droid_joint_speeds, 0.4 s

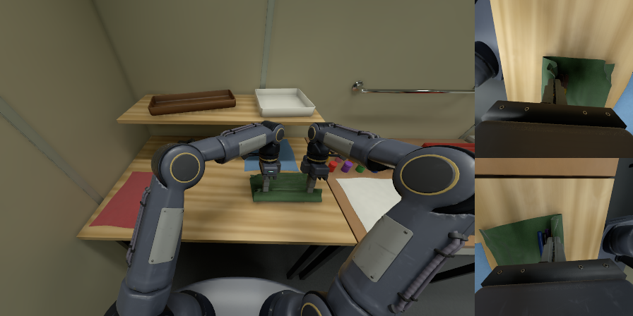R joints 2 25 0 85 -20 88 -85, 430 -281 48, -30 0 -95, -95 0 30, 2. L joints -32 56 16 59 -16 93 -40, 435 -110 49, -28 0 -96, 96 0 -28, 2. Torso joints 309. Base. Head 0 42. Camera 56 -1 549, 74 0 -67, 0 -100 0

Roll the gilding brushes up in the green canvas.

[0.00, 0.11, -0.01, -0.12, 0.01, 0.16, 0.00, 0.97, 0.04, 0.13, 0.02, -0.19, 0.09, 0.19, -0.05, 0.96, 0.000, 0.000, 0.000, 0.000, 0.00, 0.00]
